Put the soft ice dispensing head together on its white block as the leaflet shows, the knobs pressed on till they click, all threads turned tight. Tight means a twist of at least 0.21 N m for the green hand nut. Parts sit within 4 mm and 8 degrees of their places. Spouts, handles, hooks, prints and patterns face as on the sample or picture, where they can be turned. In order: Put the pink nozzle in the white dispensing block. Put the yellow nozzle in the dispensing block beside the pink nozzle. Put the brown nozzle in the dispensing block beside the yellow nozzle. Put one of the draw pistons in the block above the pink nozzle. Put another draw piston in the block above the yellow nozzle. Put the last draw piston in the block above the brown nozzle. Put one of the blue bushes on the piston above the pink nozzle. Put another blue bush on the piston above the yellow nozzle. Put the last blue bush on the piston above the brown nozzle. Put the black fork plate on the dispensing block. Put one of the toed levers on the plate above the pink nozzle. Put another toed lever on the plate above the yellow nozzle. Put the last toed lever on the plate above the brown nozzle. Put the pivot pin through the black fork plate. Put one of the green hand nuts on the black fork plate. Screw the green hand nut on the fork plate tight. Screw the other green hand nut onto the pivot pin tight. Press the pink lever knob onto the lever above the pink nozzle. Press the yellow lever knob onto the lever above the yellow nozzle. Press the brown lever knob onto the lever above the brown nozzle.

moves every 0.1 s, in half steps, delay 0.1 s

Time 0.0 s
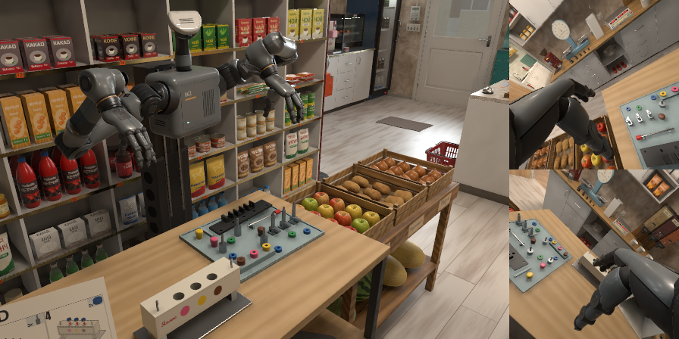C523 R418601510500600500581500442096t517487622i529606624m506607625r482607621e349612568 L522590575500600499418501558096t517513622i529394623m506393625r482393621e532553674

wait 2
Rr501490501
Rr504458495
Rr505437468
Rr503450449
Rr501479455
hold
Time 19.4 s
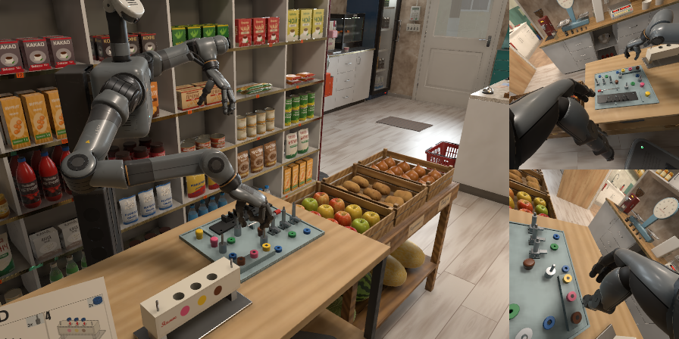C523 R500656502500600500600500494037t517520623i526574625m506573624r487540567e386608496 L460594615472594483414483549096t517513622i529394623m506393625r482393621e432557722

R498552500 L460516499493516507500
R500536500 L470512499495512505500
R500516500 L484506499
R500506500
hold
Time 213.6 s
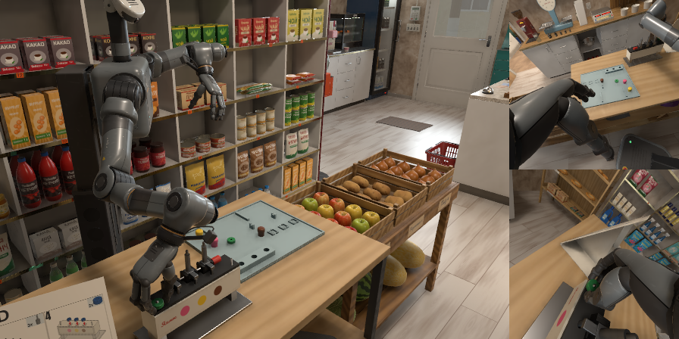C523 R446654423500600499440499420023t517527624i525567625m506566624r486542557e395623507 L453597614467593482420482557096t517513622i529394623m506393625r482393621e430559724

R498500500500388500500t500499500m500502500e387488508
R500500500500386498500i500501500m500501500
R500500500500384498500t499499500
R500500500500384498500
R500500502500386498500t499498500
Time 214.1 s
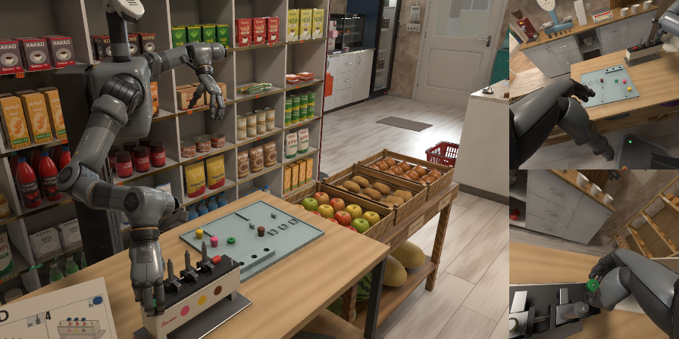C523 R446654424499600501546501411026t517526623i526569625m506568624r486542557e371616507 L453597614467593482420482557096t517513622i529394623m506393625r482393621e430559724

R498500500500390498500
R498500498500394498500
R500500498501394496500t499504500i500495500m500501500r500498509
R502500498501394496500t500504499i500497499m500499499
R504498499499404496500t500512497i500494498m500495498r500499505
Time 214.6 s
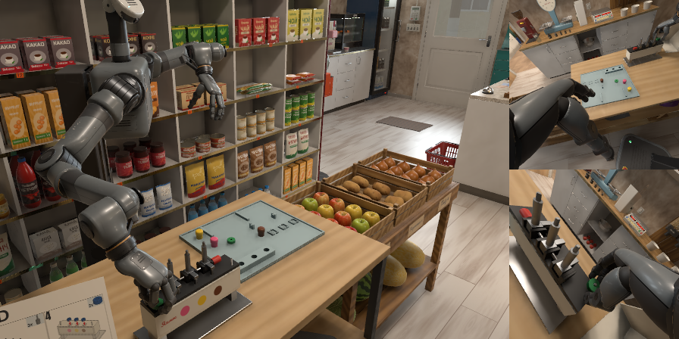C523 R446654423498600501599502490026t517527623i526571626m506568624r487540564e374602496 L453597614467593482420482557096t517513622i529394623m506393625r482393621e430559724

R501498504501444496500t501519494i499487496m500491497r500500497
Rt501522493i499484496m500491497r500500497
R497496514500494500500r500500497
Rm500498500r500500497
hold
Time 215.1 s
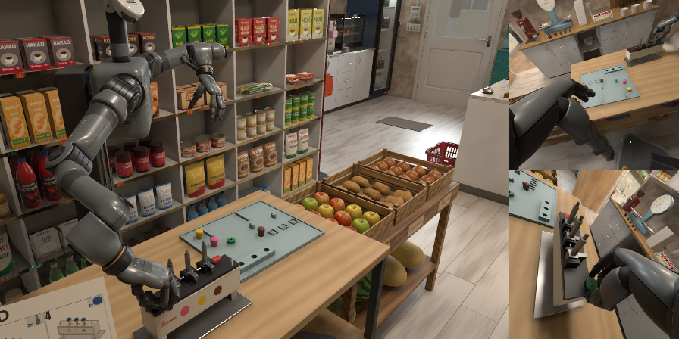C523 R446654422499600500599501513021t516530623i526574625m506560621r487540562e380600493 L453597614467593482420482557096t517513622i529394623m506393625r482393621e430559724

Rr500500497
R499496506500500500500
hold
Rt504520494i498482496m500496499r500501499
hold
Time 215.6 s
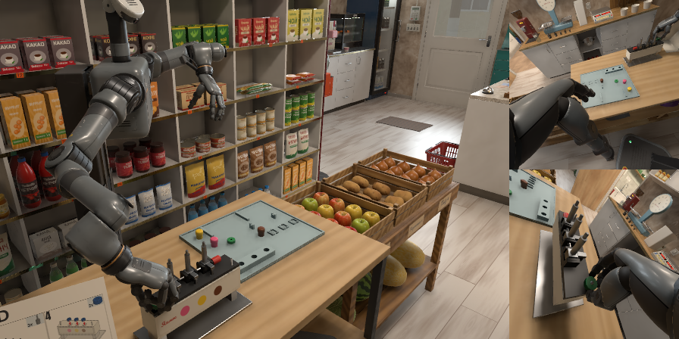C523 R446654422500600499599501511018t515532622i526573625m506560622r487541558e380600493 L453597614467593482420482557096t517513622i529394623m506393625r482393621e430559724

hold
R502494509t503516495i499485497r500501499
R502492509t501506498i500495499m500499500
R504490513t500499500i500501500m500501500r500499500
R503488515t500499500i500502500m500502500r500499501
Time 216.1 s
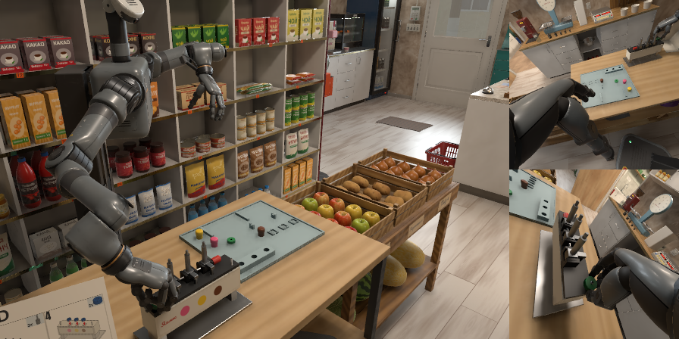C523 R446654422499600500599501512018t515531623i526572626m506558622r487542557e380600493 L453597614467593482420482557096t517513622i529394623m506393625r482393621e430559724

R503488517500494500500t500499500i500502500m500503500
R503490517500492500500t503500501i499492499m500504503r500499509
R504494513500492500500i499490499m500503502
R501498506i499491499m500502501
R500500502i499493500
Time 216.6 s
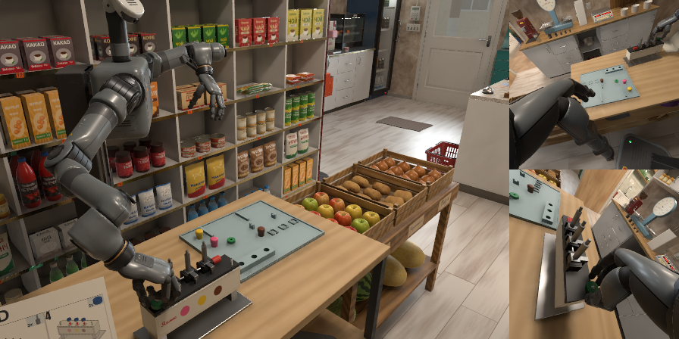C523 R446653424499600500599501516023t516525624i525564625m506565625r487540566e379600493 L453597614467593482420482557096t517513622i529394623m506393625r482393621e430559724

Ri499494500r500500501
Ri499494500
Rt501512497i500496498m500496498r500500499
Rt502521494i499492496m500492497r500500497 L500500500
Rt502518495i500494497m500494498
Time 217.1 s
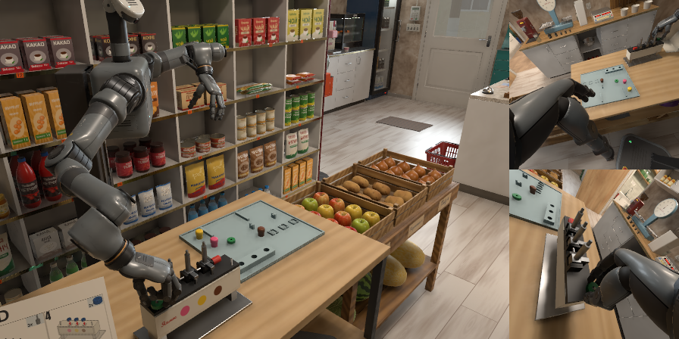C523 R446653424499600500599501516019t517527624i525561625m506565624r487540565e379600493 L453597614467593482420482557096t517513622i529394623m506393625r482393621e430559724

R500500498500508500500t501513497i500495499m500495499
R500500498500546500500t500504500i500498500m500498500r500500501
R500502500500584502500t500499500i500499500m500500499r500500502
R498502500500602500500i500499500m500500499e442550552
R498502500500608500500i500499500e468562553
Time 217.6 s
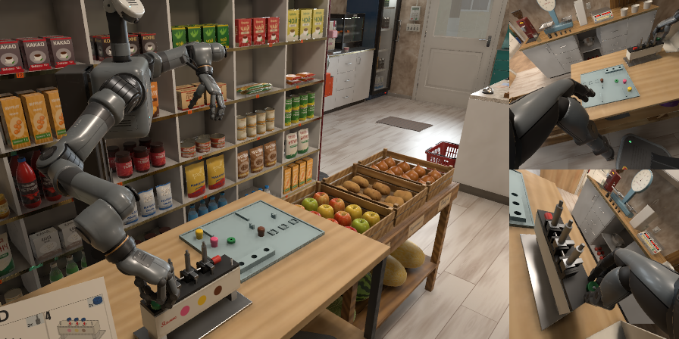C523 R446653424498600500594502466022t516526624i525562625m506567624r487540565e369606500 L453597615467593482420482557096t517513622i529394623m506393625r482393621e430559724

R498500498498610500500m500498500
R496502499498612500500t500501500
R496502499500614500500m500497499
R494502499500614500500i500497499m500496499
R494502501500614502500i500496499m500495499
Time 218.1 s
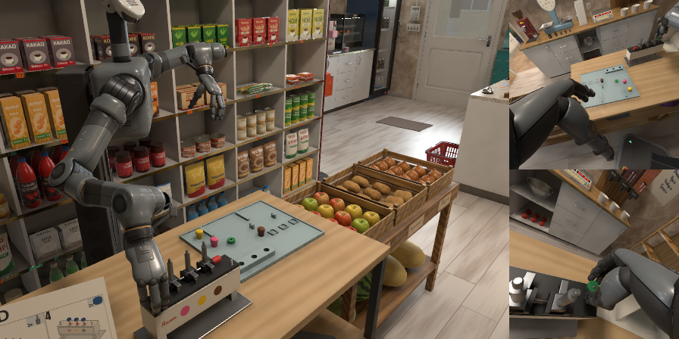C523 R447653424500600501510501400023t517527624i525565626m506567625r487540566e375620508 L453597614467593482420482557096t517513622i529394623m506393625r482393621e430559724

R495502503499614504500i500495498m500495499
R497502504499614504500i499494498m500495499
R499502504500612502500t500499500i500495498m500498499
R501500506500576502500t500495500i500499498m500503499
R501500508502528502500t500494500m500505499
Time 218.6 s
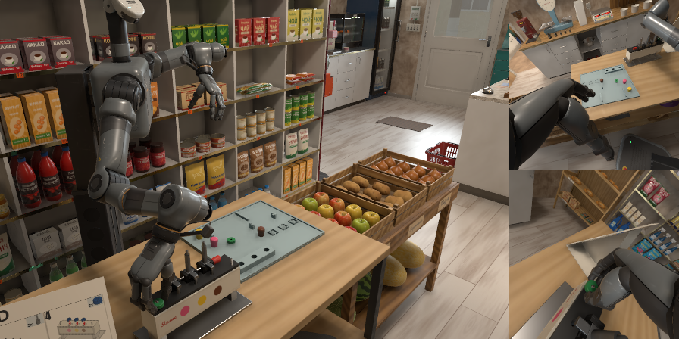C523 R446653423500600500433500426024t516525624i525565625m506566624r487540566e401623506 L453597614467593482420482557096t517513622i529394623m506393625r482393621e430559724

R499500506502468502500t500496500i500499499m500504499
R495498503500420500500t500499500m500503500e411502506
R495498503500396498500m500501501
R499498504500388498500m500499501
R501500504500386500500e400474504
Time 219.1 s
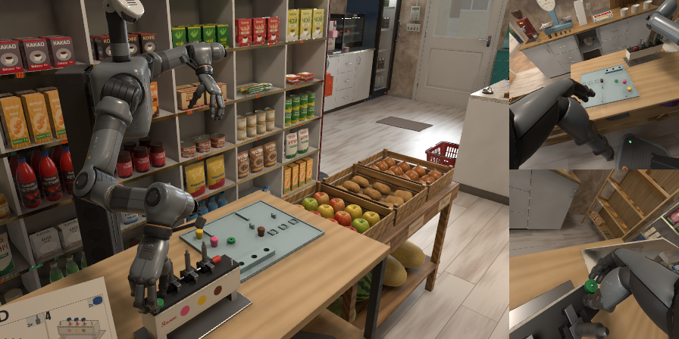C523 R446653424499600501494501400031t516521624i525568625m506570624r487540566e382623508 L453597614467593482420482557096t517513622i529394623m506393625r482393621e430559724

R502500502498388500500
R502498502500386498500i500496500
R498498502500388498500
R498498502500388498500m500499500
R498498500500392498500t500503499i500498499r500500501
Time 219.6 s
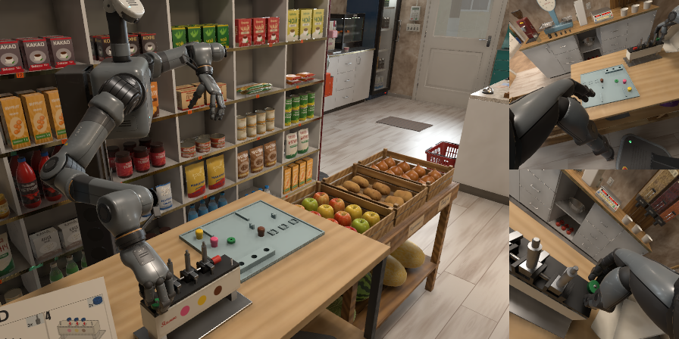C523 R446653424497600500588502452029t517522624i525565625m506569624r487540566e367609503 L453597614467593482420482557096t517513622i529394623m506393625r482393621e430559724

R498498498502392498500t500507499i500499499m500500501
R498498498502390498500i500501500m500501500
R502494500501420496500
R502494500501464496500m500497499
Rt501511497i500495498m500493498r500500498
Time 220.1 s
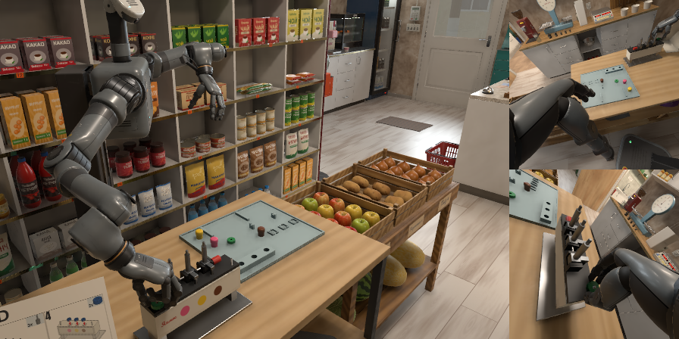C523 R446653424499600500599501516025t517526624i525566625m506569624r487540567e379600493 L453597614467593482420482557096t517513622i529394623m506393625r482393621e430559724

Rt501520494i499491497m500490497r500500497
R504498501500502500500t502522493i499490497m500490496r500500497
R504500501500532500500r500500497
R502500500500574502500m500490497r500500497
R502498500500600502500t501521493m500491497r500500497e440548550
